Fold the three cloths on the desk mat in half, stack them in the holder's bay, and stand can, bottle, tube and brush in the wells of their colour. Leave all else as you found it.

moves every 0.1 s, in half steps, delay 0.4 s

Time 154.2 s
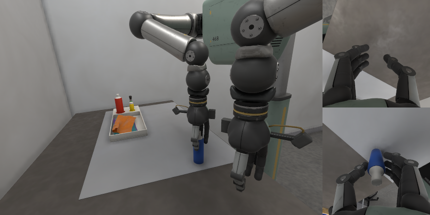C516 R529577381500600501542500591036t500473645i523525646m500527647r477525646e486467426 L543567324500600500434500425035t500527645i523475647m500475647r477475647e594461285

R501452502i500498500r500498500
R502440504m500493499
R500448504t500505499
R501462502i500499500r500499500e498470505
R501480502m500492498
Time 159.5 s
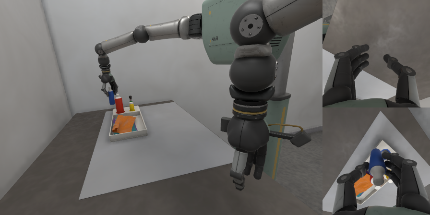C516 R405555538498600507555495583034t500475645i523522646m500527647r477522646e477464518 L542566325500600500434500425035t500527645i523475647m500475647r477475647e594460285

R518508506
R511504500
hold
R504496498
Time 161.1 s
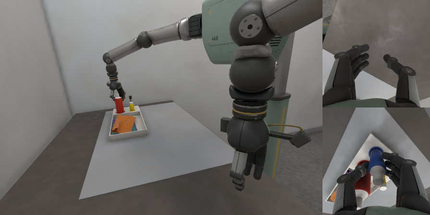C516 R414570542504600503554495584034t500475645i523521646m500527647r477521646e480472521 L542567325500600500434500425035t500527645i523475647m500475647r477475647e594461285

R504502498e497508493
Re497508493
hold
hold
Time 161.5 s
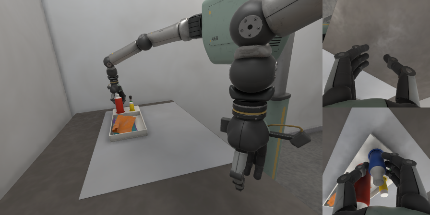C516 R414575542504600504555495584034t500475644i523521646m500527647r477521646e479475520 L542567325500600500434500425035t500527645i523475647m500475647r477475647e594461285

Rt500503500m500493499
Rt500501500m500498500
Rt500499500m500501500
Ri500501500r500501500
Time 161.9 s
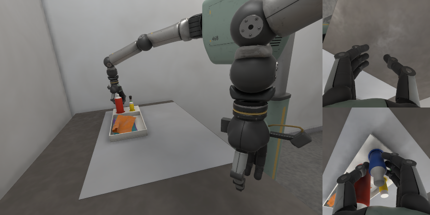C516 R414575542503600504554495584035t500475644i523521646m500528647r477521646e479475520 L542567325500600500434500425035t500527645i523475647m500475647r477475647e594461285

Rt500499500i500502500r500502500
Rt500498500m500501500
Rt500496500i500504500m500503500r500504500
Rt500492500i500509500m500507500r500509500
R504498498i500509500r500509500
Rm500503499
Ri500504500m500499499
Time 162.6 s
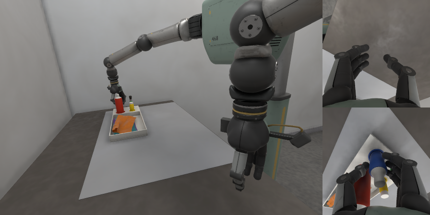C516 R414576542504600504554495584039t500473644i523523646m500530647r477523646e479475520 L542567325500600500434500425035t500527645i523475647m500475647r477475647e594461285

hold
R502494499t500499500m500498500r500501500
R502480499
R504462498
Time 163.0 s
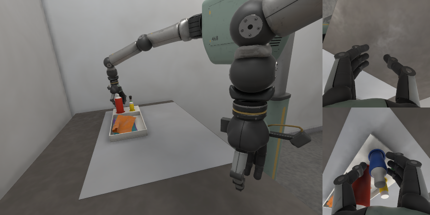C516 R414576542504600504554495584049t500467644i523532646m500534646r477532646e479475520 L542567325500600500434500425035t500527645i523475647m500475647r477475647e594461285

R504438500
R504418500t500497500i500502500m500502500r500502500
R508406499t500494500i500506500m500505500r500506500
R516408502498502501500t500491500i500509500m500509500r500509500
R541440509497506508500t500491500i500509500m500509500r500509500
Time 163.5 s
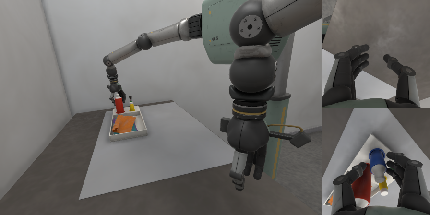C516 R414570542503600504554495584049t500466644i523532646m500533646r477532646e480470522 L542567325500600500434500425035t500527645i523475647m500475647r477475647e594461285

R565474516496508512500
R583494522496510517500
R592500522493514520500
R598502522491514521500
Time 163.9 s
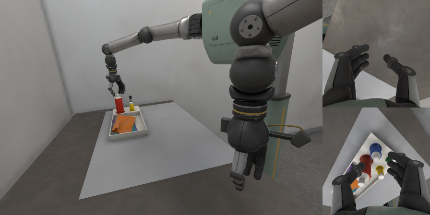C516 R416552542502600503555497583059t500461644i523538646m500538646r477538646e488461534 L542567325500600500434500425035t500527645i523475647m500475647r477475647e594461285

R600504521491514521500
R602506520491514521500e646536549
R601506523491514519500e648512533
R599504524491514519500e645504520
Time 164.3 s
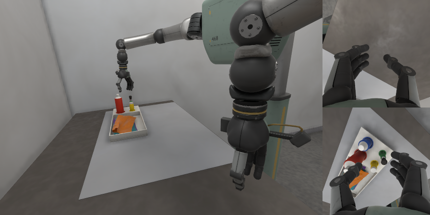C516 R434551547488599499563508578068t500456644i523542646m500543646r477542646e517469557 L542567325500600500434500425035t500527645i523475647m500475647r477475647e594461285

R592502522491512519500e639514505
R578502520492510516500e619522494
R555502512494508511500e584524489
R533504506496504506500e546514491
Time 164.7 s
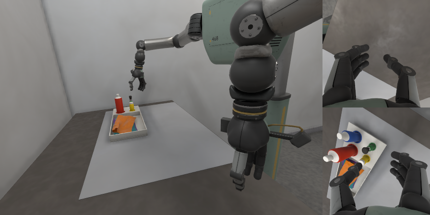C516 R455552552473596496568522570069t500456644i523543646m500543646r477542646e550474565 L542567325500600500434500425035t500527645i523475647m500475647r477475647e594461285

hold
R504500500
hold
hold
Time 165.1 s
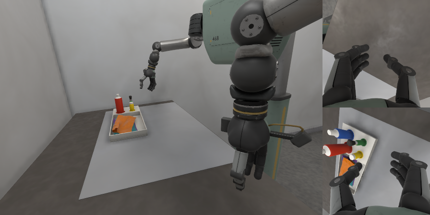C516 R470553556462592493570533563069t500456644i523543646m500543646r477543646e570478563 L543567325500600500434500425035t500527645i523475647m500475647r477475647e594461285

hold
hold
R504498498
hold
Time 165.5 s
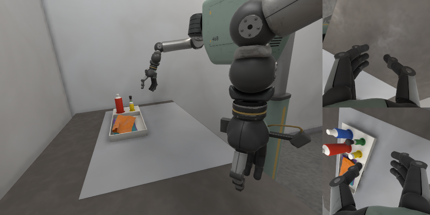C516 R470553556462592493570534563069t500456644i523543646m500543646r477543646e570478563 L542567325500600500434500425035t500527645i523475647m500475647r477475647e594461285

hold
hold
hold
hold
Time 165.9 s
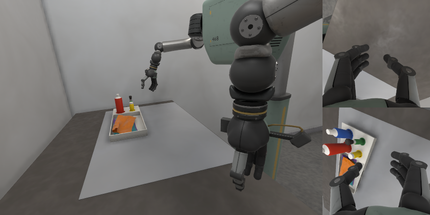C516 R470553556462592493570534563069t500456644i523543646m500543646r477543646e571478563 L542567325500600500434500425035t500527645i523475647m500475647r477475647e594461285

hold
hold
hold
hold
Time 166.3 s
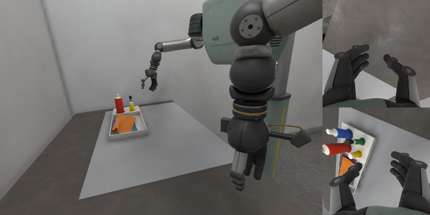C516 R470553556462592493570534563069t500456644i523543646m500543646r477543646e571478563 L542567325500600500434500425035t500527645i523475647m500475647r477475647e594461285

hold
hold
hold
hold
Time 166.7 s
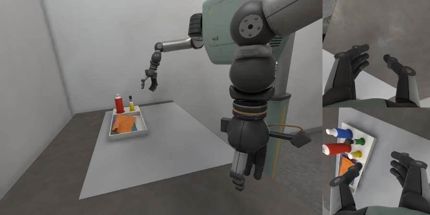C516 R470553556462592493570534563069t500456644i523543646m500543646r477543646e571478563 L542567325500600500434500425035t500527645i523475647m500475647r477475647e594461285

done
